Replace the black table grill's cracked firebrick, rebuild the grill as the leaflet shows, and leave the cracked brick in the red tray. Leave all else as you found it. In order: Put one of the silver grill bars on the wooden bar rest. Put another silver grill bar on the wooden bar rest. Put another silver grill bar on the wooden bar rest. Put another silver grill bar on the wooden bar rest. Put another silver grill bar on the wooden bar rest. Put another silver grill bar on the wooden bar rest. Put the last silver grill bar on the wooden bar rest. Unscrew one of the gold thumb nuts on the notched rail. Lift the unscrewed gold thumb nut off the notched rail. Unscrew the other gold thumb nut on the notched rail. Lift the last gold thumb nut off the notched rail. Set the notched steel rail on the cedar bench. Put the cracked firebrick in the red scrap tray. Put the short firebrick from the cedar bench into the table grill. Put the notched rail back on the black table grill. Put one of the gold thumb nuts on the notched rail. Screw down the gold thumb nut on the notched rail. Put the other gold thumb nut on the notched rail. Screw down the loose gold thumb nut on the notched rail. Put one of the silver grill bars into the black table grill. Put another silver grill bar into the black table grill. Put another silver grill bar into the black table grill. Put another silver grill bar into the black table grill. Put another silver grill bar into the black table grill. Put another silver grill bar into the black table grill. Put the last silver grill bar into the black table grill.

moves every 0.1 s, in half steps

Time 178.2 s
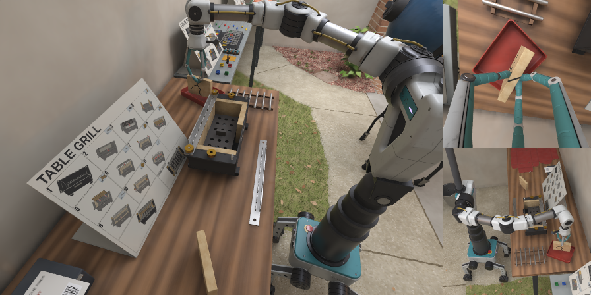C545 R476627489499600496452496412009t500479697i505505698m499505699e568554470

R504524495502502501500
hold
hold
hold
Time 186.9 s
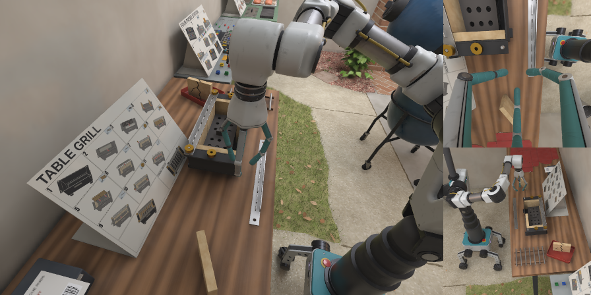C545 R514607341501600500576499435045t500471699i525514699m475515699e570538413

R449534350499394502500e430542375
R449534350497392501500e441542368
R449534350497394501500
R448536354497408503500
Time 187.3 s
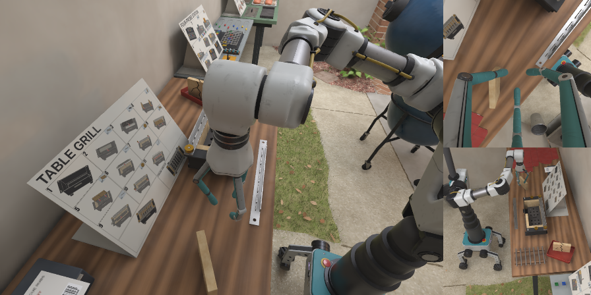C545 R506613319502600500599498485045t500471699i525514699m475515699e558545390

R452536362499426504500
R464540392499454504500e481538387
R477542428499476502500e491530425
R489530464
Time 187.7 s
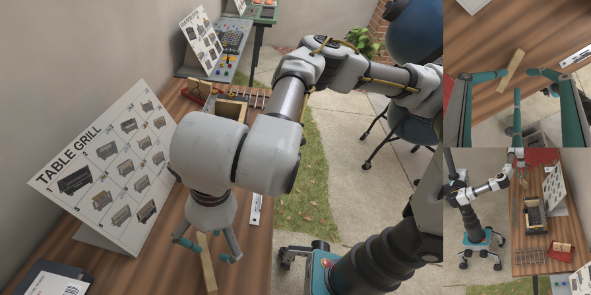C545 R498619297501600500597499525045t500471699i525514699m475515699e554551369

R495518485
hold
R503500499499500502500
hold
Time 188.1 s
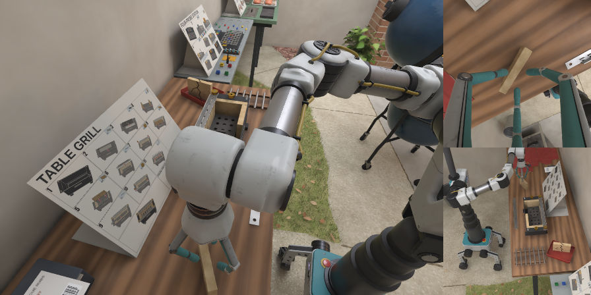C545 R497623294501600500596499527045t500471699i525514699m475515699e553553367

hold
hold
hold
hold
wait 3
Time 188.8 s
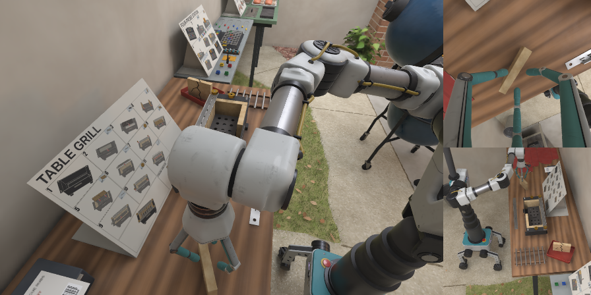C545 R497623294501600499596500527045t500471699i525514699m475515699e553553367

R500510500
R498524499
R498534499
R501532498
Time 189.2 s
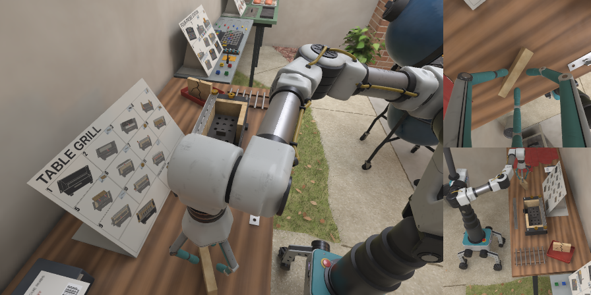C545 R496627294501600499596499527045t500471699i525514699m475515699e553555367

R503522499
hold
hold
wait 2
R501500498t500504500i496498500m504498500
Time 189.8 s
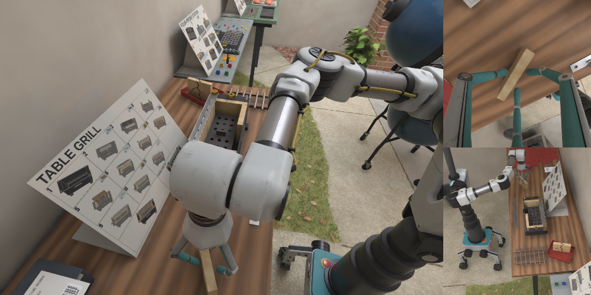C545 R497629294501600499596500527045t500471699i525514699m475515699e553556368

hold
R503502499t500504500i496498500m504498500
R503502499t500504500i496498500m504498500
Rt500504500i496498500m504498500
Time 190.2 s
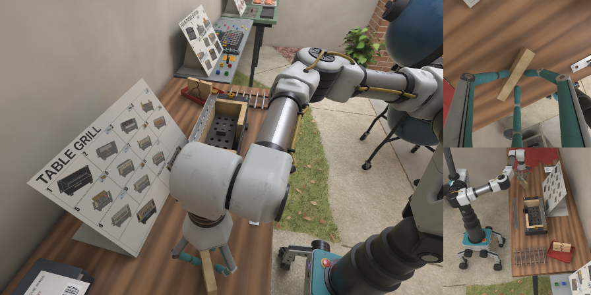C545 R497629294501600499596500527034t500476699i520512699m480512699e553557368

R502500501500502500500t500500501i496498500m504498500
Rt500499500i496498500m504498500
Ri496498500m504498500
Ri496498500m504497500
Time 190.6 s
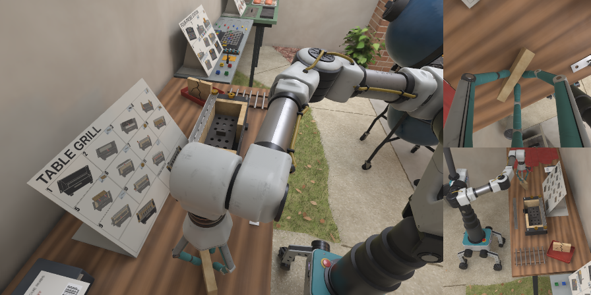C545 R497630294501600499597500526026t500476700i515509699m485509699e553557368

Ri496498500m504497500
Ri496498500m504497500
Ri496497500m504497500
Ri496497500m504497500
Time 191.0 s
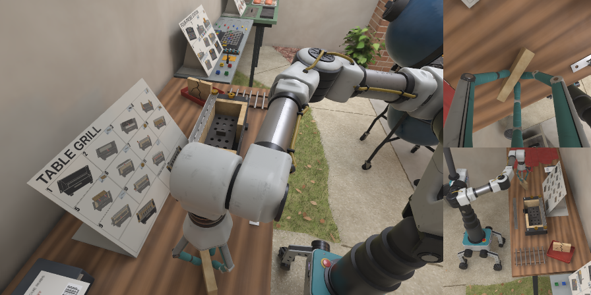C545 R497630294501600499597499526021t500476699i511507699m488507700e553557368

Ri501500500m505497500
Rm505497500
Rm505496499
Rm506495499
Rt500509498i489493496m512492495
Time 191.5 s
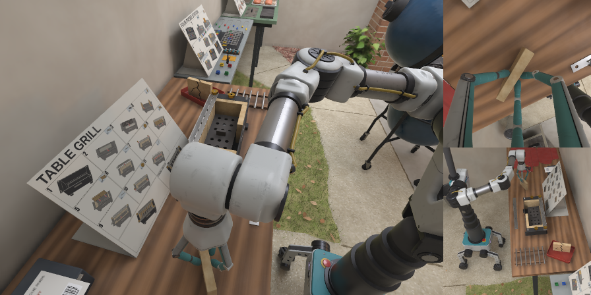C545 R497630294501600499597499526018t500475700i512507700m493505701e553557368

Rt500526491i469482484m531481482
Rt500541482i455473470m545472466
Rt500544479i455472468m547469463
Ri454472467
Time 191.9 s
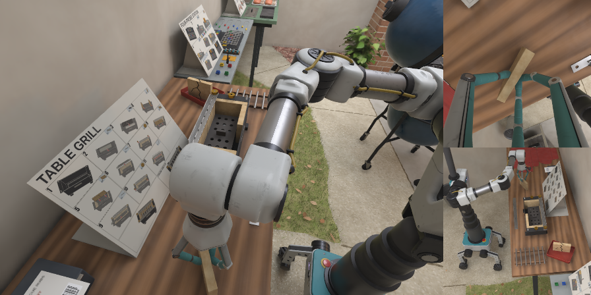C545 R497630294501600499597499526009t500479698i505505697m498505699e553557368

Rt500542481m547469463
Rt500541482
R503494499
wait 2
R503482499
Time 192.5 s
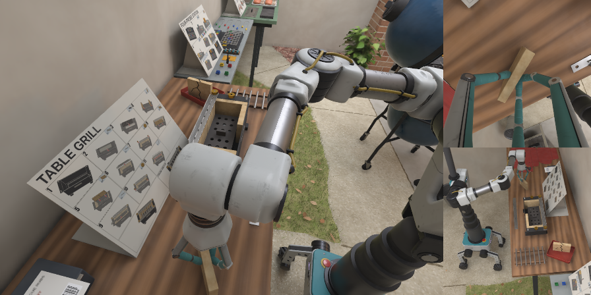C545 R497630294501600499597499526010t500480697i505506697m498506699e553557368

R502468501
R504442508e506466502
R505418523
R508406556500504500500
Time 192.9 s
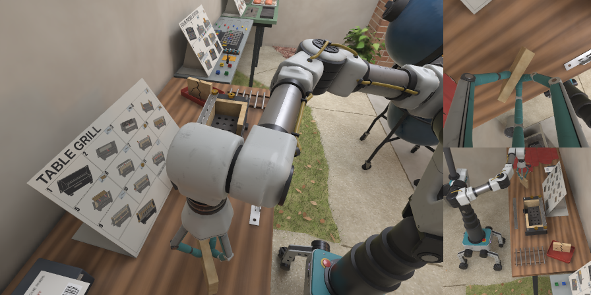C545 R497621296501600500597499526010t500480697i505506697m499506699e554552369

R515404588500510500500
R517410614501516498500e519454596
R520412624501520498500e528452601
R519414626501520498500e531458598
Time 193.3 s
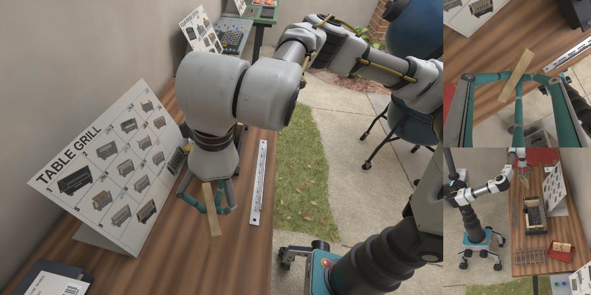C545 R499606315501600500599499517010t500480697i505506697m499506699e557544384

R521416626501522496500e537460594
R520422628501522496500e536470589
R519430630501522496500e542472589
R520446635501522496500e544480590
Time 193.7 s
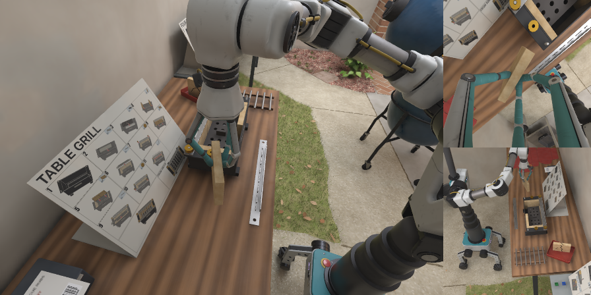C545 R502594338502600499600498504009t500480697i505506697m499506699e563538400

R521464639501522496500e547492593
R523480644501522496500e551504597
R520490645501522498500e553510595
R522494646501522498500e555510590
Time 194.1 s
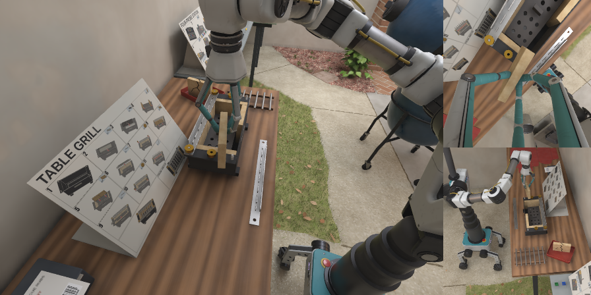C545 R505591363504600499600496491009t500480697i505506697m499506699e572538417

R523496644501522496500e559498578
R522502640501518496500e564492572
R518510628501514498500e558498563
R515528590e542510549
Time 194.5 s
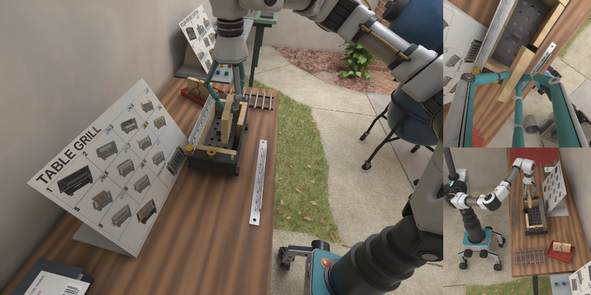C545 R509593386505600498598494481009t500480697i505506697m499506699e583537430

R509538552
R504532518
R501516503
hold
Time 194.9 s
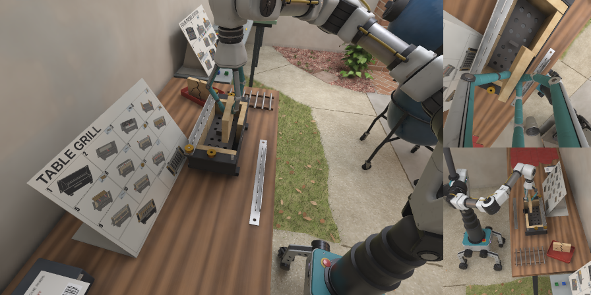C545 R509598391505600498598494480009t500480697i505506697m499506699e586540435

R503498497
hold
hold
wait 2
R501494496500502500500
